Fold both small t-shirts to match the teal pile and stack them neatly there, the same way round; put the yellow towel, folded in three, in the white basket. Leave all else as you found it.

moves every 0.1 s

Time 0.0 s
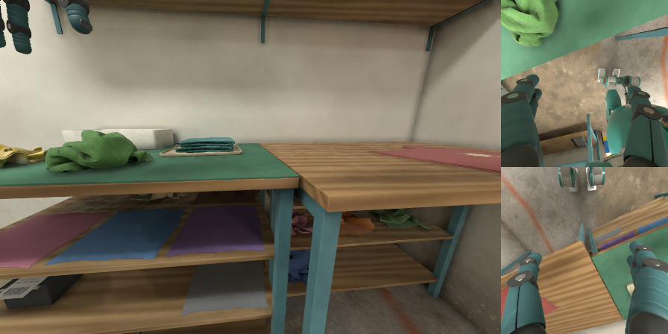C514 R521462293500600500405500530126t500425646i512574647m488574647e590420268 L435471309500600501595500470126t500575645i512426647m488426647e375443276 E518514

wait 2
R500501500 L500501500
Re501497500 Le499494497
Re502494500 Le498490495
Re502492500 Le497488495
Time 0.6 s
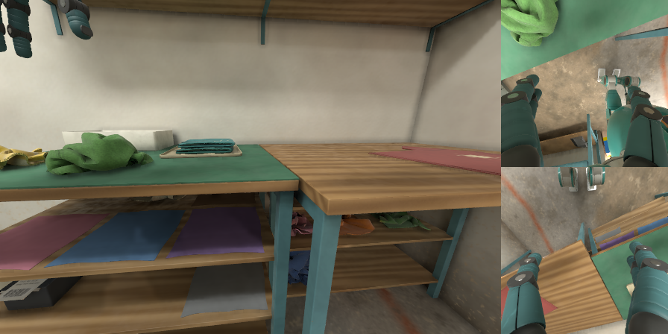C514 R521464293499600500405499530126t500425646i512574647m488574647e590421268 L435473309500600501595500470126t500575645i512426647m488426647e375443275 E518514

Re502492500 L500501500e497487494
R500502500e502490499 Le497484493
Re502488499 L500502500e497482493
Re502486499 Le497480493
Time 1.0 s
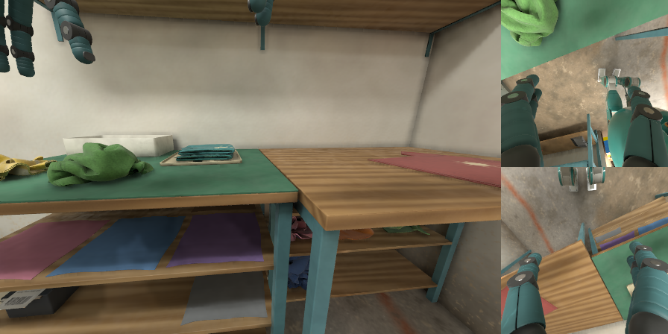C514 R521471292500600500405500530126t500425646i512574647m488574647e590423267 L435480308500600501595500470126t500575645i512426647m488426647e373443272 E518514

Re501485499 Le497478493
Re501485498 Le498477493
Re500485497 Le499476494
Re500485497 Le499477495
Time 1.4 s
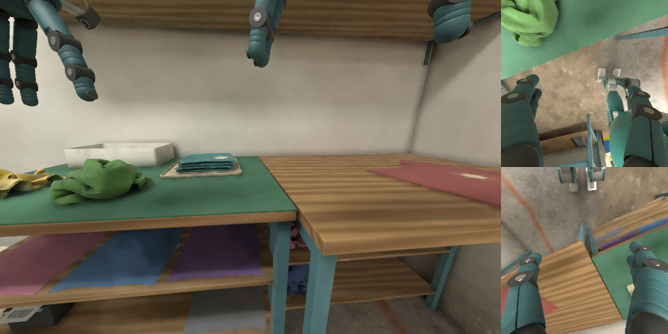C514 R520482291500600500405500531126t500425646i512574647m488574647e590427265 L434490307500600501595500470126t500575645i512426647m488426647e372444268 E518514

R500501500e499484496 L500501500500500500500e499477496
Re498483495 Le500476496
Re497482493 Le501475496
R500500500e496482492 L500500499e502475496
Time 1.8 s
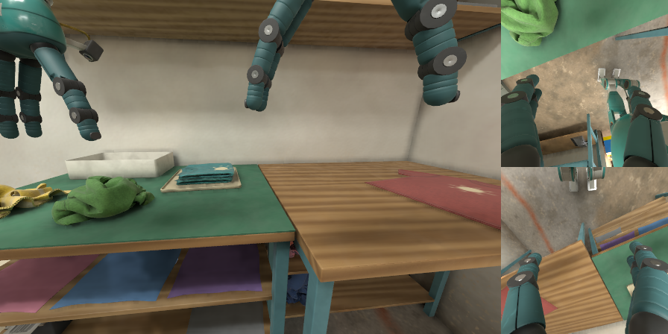C514 R520493289500600500405500531126t500425646i512574647m488574647e589431261 L434502306500600501595500470126t500575645i512426647m488426647e372445265 E518514

R500500500e496484492 Le502476496
Re496487492 L500500500e503479497
R501500500e496489492 Le503482497
R500499500e496491493 L499499500e503485497
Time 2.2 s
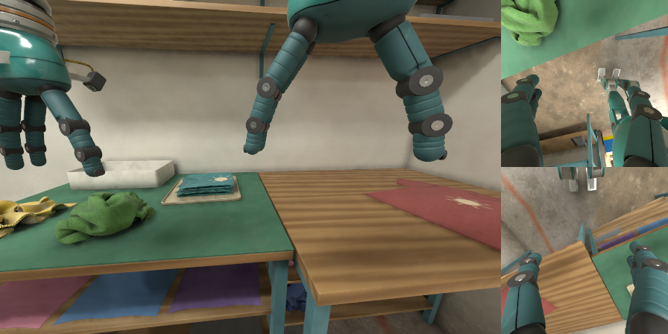C514 R519504289500600500405500531126t500425646i512574647m488574647e587436257 L434513305500600500595500470126t500575645i512426647m488426647e373447262 E518514

Re496492493 Le502488497
R500499499 L500498500
Le501494498
hold
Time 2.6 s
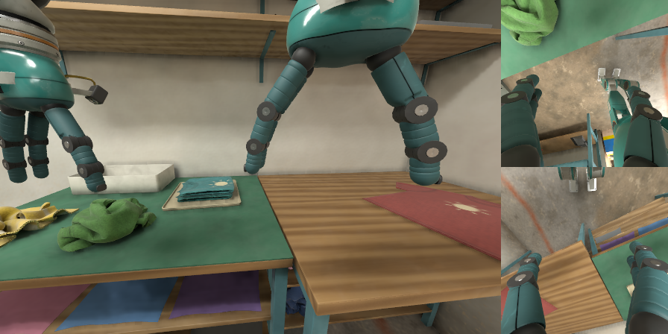C514 R520509288500600499405500531126t500425646i512574647m488574647e585438255 L433517305500600500595500470126t500575645i512426647m488426647e374447262 E518514

hold
hold
hold
hold
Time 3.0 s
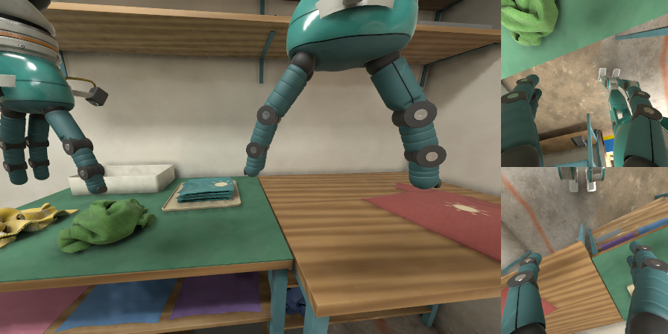C514 R519509288500600500405500531126t500425646i512574647m488574647e585438254 L433517305500600500595500470126t500575645i512426647m488426647e374447261 E518514

hold
B503497499
B507493499
B512489498
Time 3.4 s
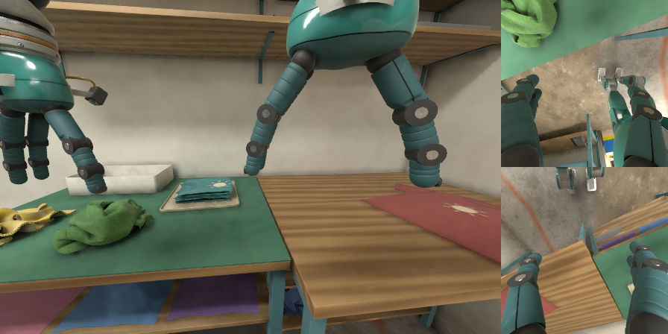C514 R519508288500600500405500531126t500425646i512574647m488574647e585438254 L433517305500600501595500470126t500575645i512426647m488426647e373447261 E518514

B517485497
B521481495
B525478495
B528475494
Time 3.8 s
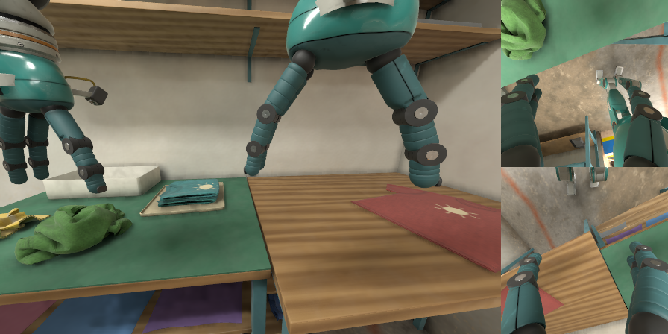C514 R519508288500600500405500531126t500425646i512574647m488574647e583438253 L433517305500600501595500470126t500575645i512426647m488426647e372447260 E518514

B532471494
B535468493
B537466492
L501500500 B539464492
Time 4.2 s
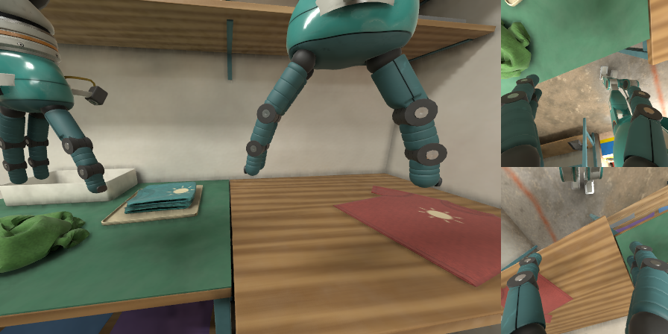C514 R519508288500600500405500531126t500425646i512574647m488574647e582438253 L433517305500600501595500470126t500575645i512426647m488426647e371447259 E518514

B541463492
B542462491
B543461491
B542461491
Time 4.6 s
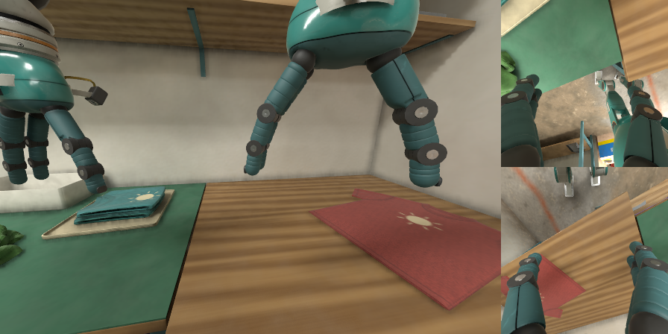C514 R519508288500600500405500531126t500425646i512574647m488574647e582438253 L433517305500600501595500470126t500575645i512426647m488426647e371447259 E518514

B542461491
B541462491
B540463492
B539465493
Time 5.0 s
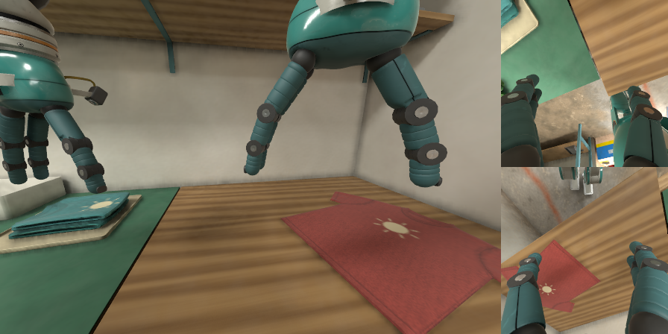C514 R519508288500600500405500531126t500425646i512574647m488574647e582438253 L433517305500600501595500470126t500575645i512426647m488426647e371447259 E517514

B537467493
B534470493
B530473493
B527475494
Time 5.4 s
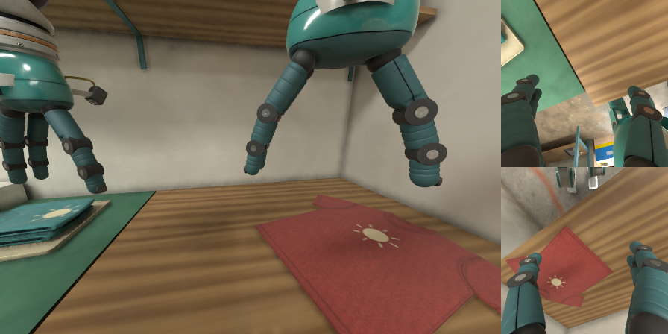C514 R519508288499600500405499531126t500425646i512574647m488574647e583438253 L433517305500600500595500470126t500575645i512426647m488426647e372447260 E517514

B523479495
B519483497
B514487497
B510491498
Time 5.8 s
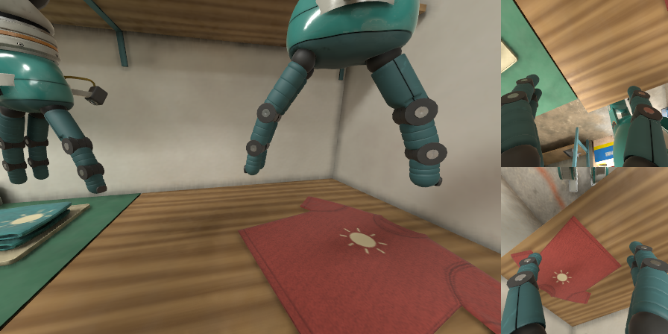C514 R519508288499600500405499531126t500425646i512574647m488574647e584438254 L433517305500600500595500470126t500575645i512426647m488426647e373447261 E517514

B506495499
hold
hold
hold
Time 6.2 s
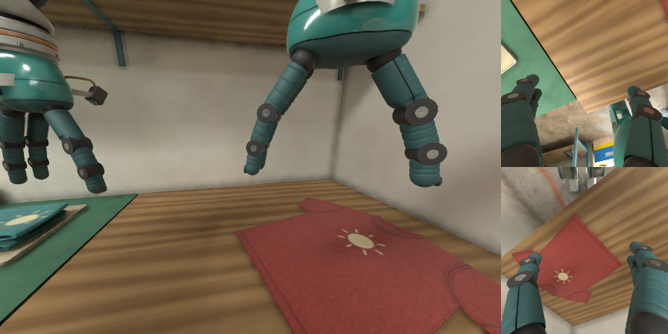C514 R519508288500600500405500531126t500425646i512574647m488574647e585438254 L433517305500600501595500470126t500575645i512426647m488426647e374447261 E517514

hold
hold
hold
hold
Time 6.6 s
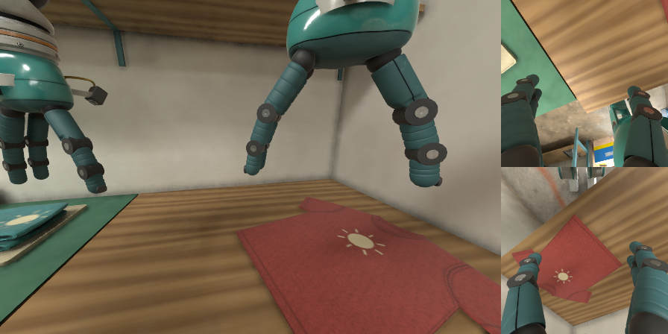C514 R519508288500600500405500531126t500425646i512574647m488574647e585438254 L433517305500600501595500470126t500575645i512426647m488426647e374447261 E517514

L498499501500499500500
L497499502501498500500
L495498503501497500500
L493497504501496500500
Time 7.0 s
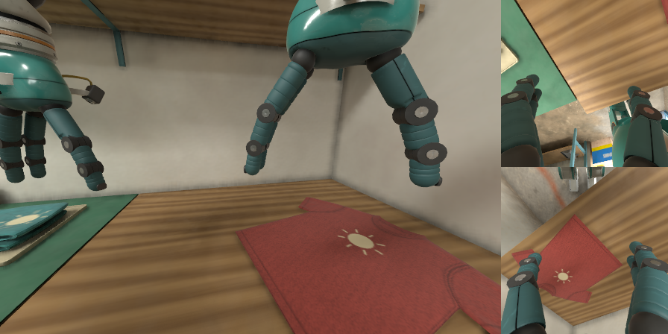C514 R519508288500600500405500531126t500425646i512574647m488574647e585438254 L432517306500600501596500473126t500575645i512426647m488426647e373448261 E518514

L491497505501494499500
L490496506502493499500
L488496507502493499500
L487496507502492499500
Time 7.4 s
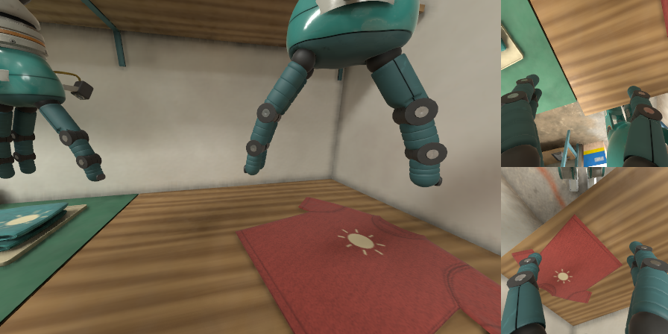C514 R519508288500600500405500531126t500425646i512574647m488574647e585438254 L427515308501600504599499483126t500575645i512426647m488426647e371448258 E518514

L485496508502490499500
L484496508503489498500
L483496508503489497500
L482497508502488497500
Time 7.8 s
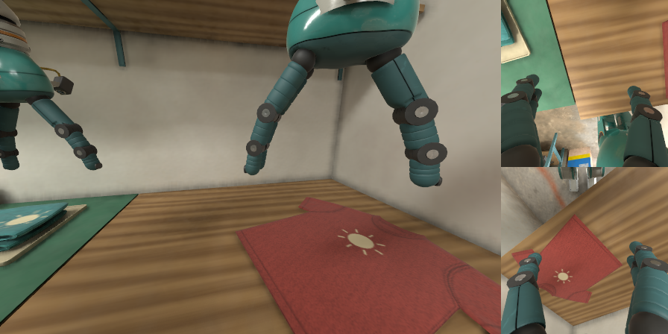C514 R519508288500600500405500531126t500425646i512574647m488574647e585438254 L420513312504600508600496499126t500575645i512426647m488426647e368449253 E518514

L482498508502487497500e491506490
L483499508502487496500e490510490
L483500508501487494500e489514492
L484501508501487493500e490516492
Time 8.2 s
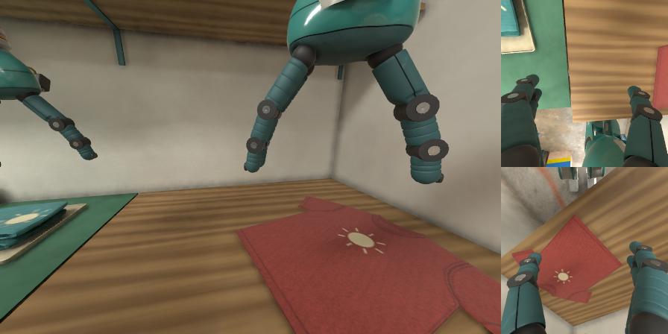C514 R519508288500600500405500531126t500425646i512574647m488574647e585438254 L413512315509599511598489518126t500575645i512426647m488426647e364452249 E518514

L485505508501485492500e491518493
L487510508499486492500e492520495
L491510508499487492500e493522497
L495511509499487491500e494524499
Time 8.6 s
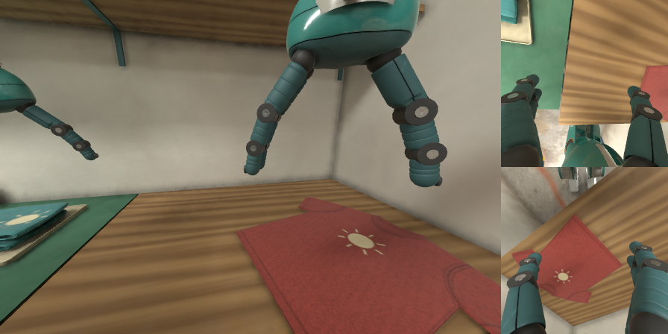C514 R519508288500600500405500531126t500425646i512574647m488574647e585438254 L409517319519597513590477537126t500575645i512426647m488426647e361461246 E518514

L498513509498488490500e496525502
L502516510497489490500e497526504
L507517511497490490500e499528508
Re501500500 L513517511496491490500e502529510
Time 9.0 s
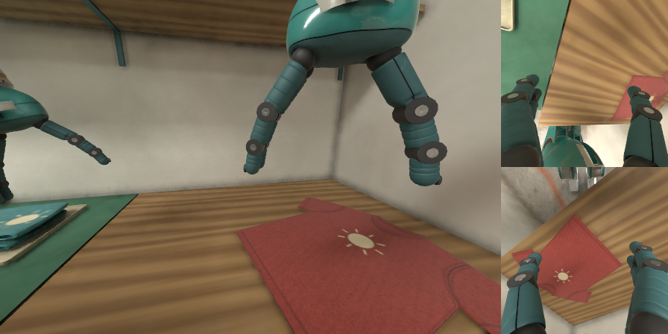C514 R519508288500600500405500531126t500425646i512574647m488574647e585438254 L411523323532594513578466552126t500575645i512426647m488426647e360472248 E518514

L518520511495492490500e505529514
L524518512495494490500e508527518
L529519512494495490500e510527519
L534518512494496491500e513525523
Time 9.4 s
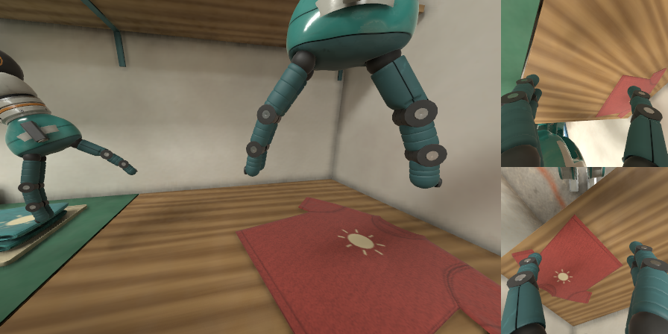C514 R519509288500600500405500531126t500425646i512574647m488574647e585438254 L422532328545589508568461562126t500575645i512426647m488426647e363484255 E518514

L539515512494498492500e516521525
L542514511493499494500e519518528
L545511510494501495500e522515529
L546512508494502496500e524513530
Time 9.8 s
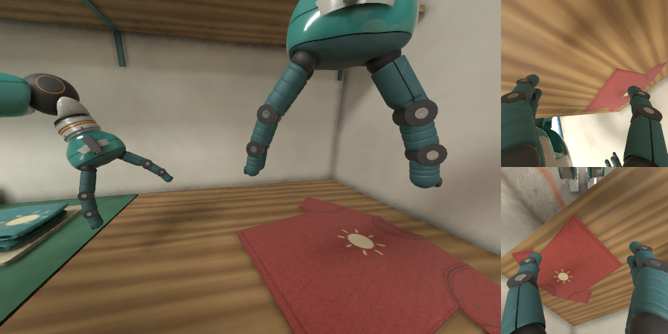C514 R519509288500600500405500531126t500425646i512574647m488574647e585438254 L441538332552585499565461566126t500575645i512426647m488426647e371493267 E518514

L548509507495503498500e526509530
L547510505495504500500e528506531
L546508505496505501500e529502530
L543508504497505503500e531499529
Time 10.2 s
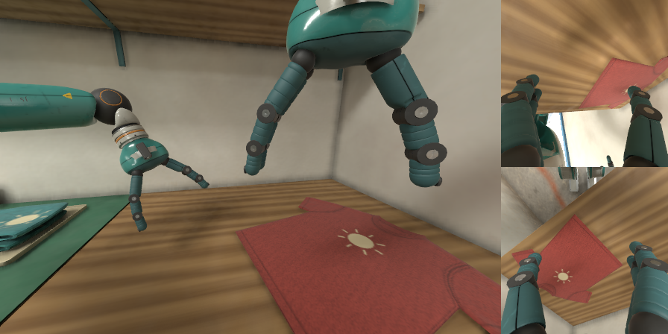C514 R519508288500600500405500531126t500425646i512574647m488574647e585438254 L462541334551585489569467564126t500575645i512426647m488426647e383495280 E518514

L541507503498506505500e532495528
L537506502499507507500e532492526
L534506502500507508500e533490524
L531503503501506508500e532487522
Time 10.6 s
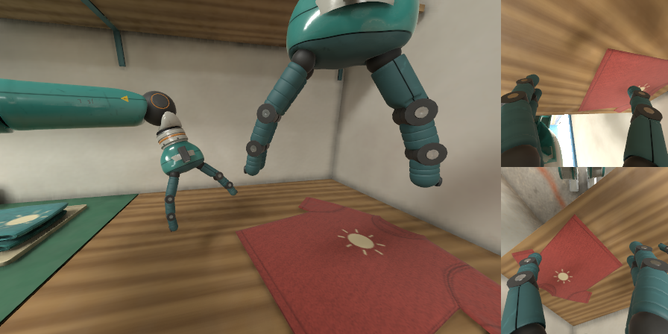C514 R519508288500600500405500531126t500425646i512574647m488574647e585438254 L477544335541590484578475557126t500575645i512426647m488426647e397493292 E518514

L527502503502506509500e531485520
L524502503503506510500e531484518
L521498505504506510500e529482515
L517497506504505509500e527482512
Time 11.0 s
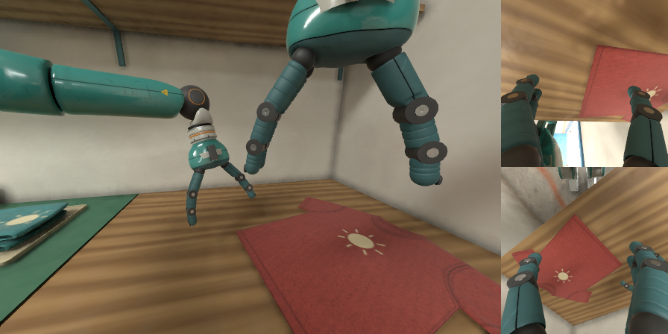C514 R519508288500600500405500531126t500425646i512574647m488574647e585438254 L487544337526595485586485549126t500575645i512426647m488426647e410485300 E518514

L515498505504504509500e526483510
L513495506505504509500e524482508
L510495507506503509500e522482507
L508494507506503508500e519484505
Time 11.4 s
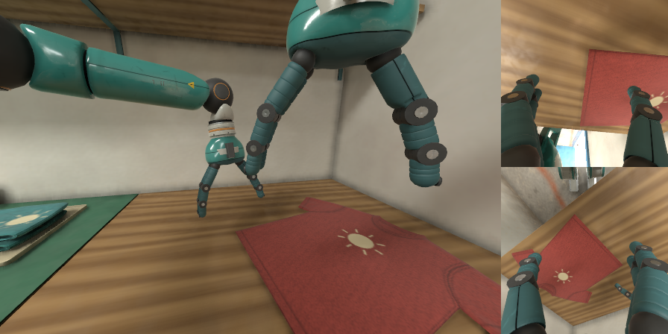C514 R519508288500600500405500531126t500425646i512574647m488574647e585438254 L491542340512599491590493543126t500575645i512426647m488426647e421478303 E518514

L507493507505502507500e517485504
L505493507504502506500e515486503
L504495506504502505500e513489502
L503494505504501504500e510490501
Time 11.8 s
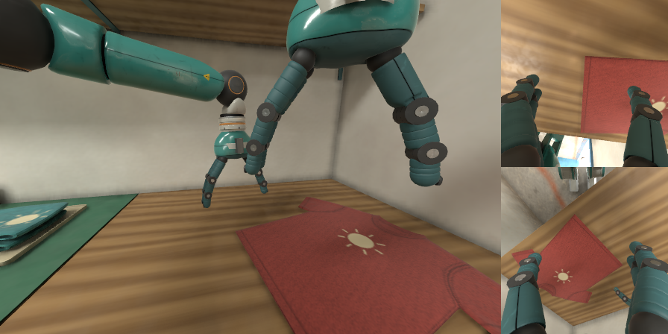C514 R519508288500600500405500531126t500425646i512574647m488574647e585438254 L493540343504600497591498540126t500575645i512426647m488426647e427472305 E518514

L503495504503501504500e509492500
L502498503502501503500e507495501
L501498502
hold
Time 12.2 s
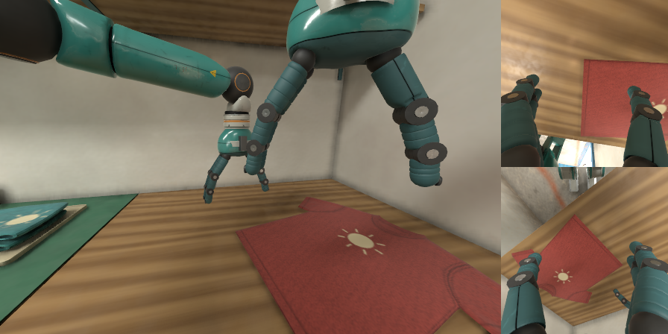C514 R519508288500600500405500531126t500425646i512574647m488574647e585438254 L494538344500600499592500539126t500575645i512426647m488426647e430470305 E518514

hold
hold
hold
R500503500500499500500t500505500i500495500m500495500 L500501501t500495500i500505500m500505500
R501506499500498500500t500512500i500488500m500488500 L500502501t500488500i500512500m500512500
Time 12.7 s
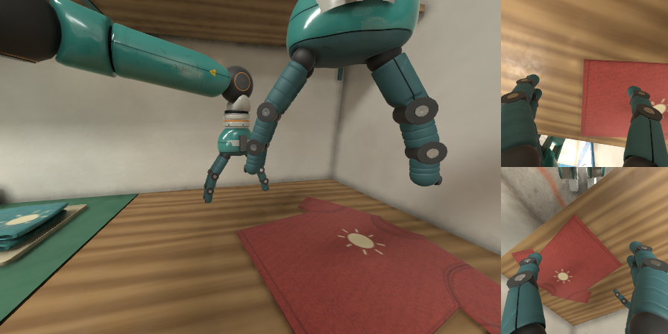C514 R519508288500600500405500530126t500426646i512573647m488573647e585438254 L494538344500600500592500540126t500574646i512427647m488427647e430469305 E518514

R501509498500497500500 L501504501t500488500i500512500m500512500
R502511498500495500500t500510499i500490499m500490499 L501505500t500490500i500511500m500511500
R502514498500494500500t500507500i500489500m500489500 L501507500t500493500i500511500m500511500
R502516497500494500500t500506500i500489500m500489500 L501508501t500494500i500511500m500511500
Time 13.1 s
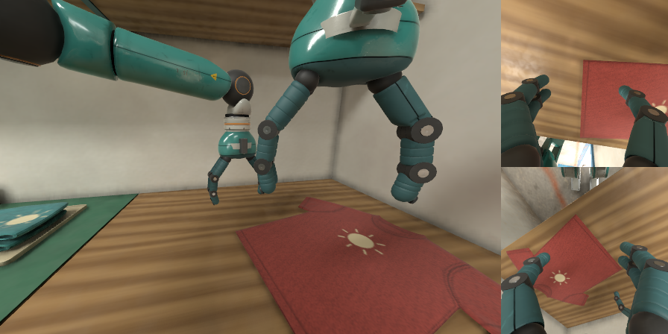C514 R520513287500600500403500524101t500440646i512558647m488558647e586441255 L494540344500600500592500540101t500560646i512442647m488442647e431471305 E518514

R503517497500493500500t500505500i500488500m500488500 L501508501t500495500i500511500m500511500
R503517497500493500500t500506500i500489500m500489500 L501507501t500494500i500511500m500511500
R503518497500493500500t500507500i500488500m500488500 L501507501t500493500i500511500m500511500
R502518497500493500500t500508500i500488500m500488500e501507502 L501508501501500501500t500492500i500511500m500511500
